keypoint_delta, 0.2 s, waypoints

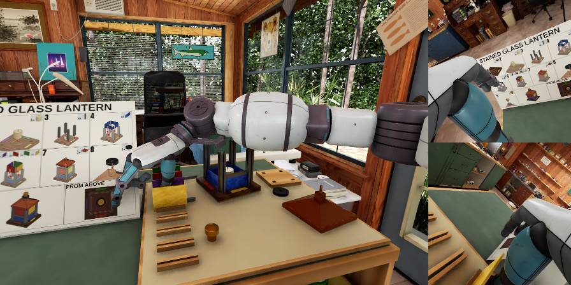R -174 264 472, -31 94 -12, -75 -32 -58, 57, tips 21 6 153, 21 112 155, 9 54 93. L -364 -37 259, 0 100 0, 57 0 -82, 119, tips 22 14 152, 30 -130 154, 6 -130 154. Base. Camera 311, 0 26 97, 100 0 0

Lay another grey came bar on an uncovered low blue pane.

R515502504503502503496499498t502495500m500500500 L500500500 B500500500
